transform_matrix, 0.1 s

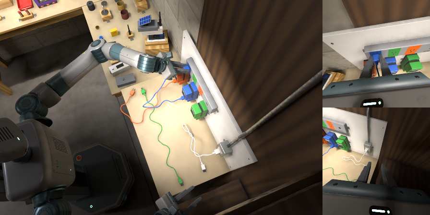R 613 -376 317, 75 16 -64, 21 -98 0, 39. L 823 186 274, 75 0 -66, 0 -100 0, 24. Base. Camera 522 -335 1278, 10 34 -93, 93 -37 -3
right matrix: 0.629 0.210 0.749 0.613 0.132 -0.978 0.164 -0.376 0.766 -0.004 -0.642 0.317; gripper: 0.039
left matrix: 0.656 0.004 0.755 0.823 0.003 -1.000 0.002 0.186 0.755 0.002 -0.656 0.274; gripper: 0.024
base: 0.000 0.000 0.000

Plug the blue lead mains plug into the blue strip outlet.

right matrix: 0.630 0.210 0.748 0.614 0.132 -0.978 0.164 -0.376 0.765 -0.005 -0.644 0.316
left matrix: 0.642 0.001 0.767 0.832 0.004 -1.000 -0.002 0.186 0.767 0.005 -0.642 0.274; gripper: 0.000
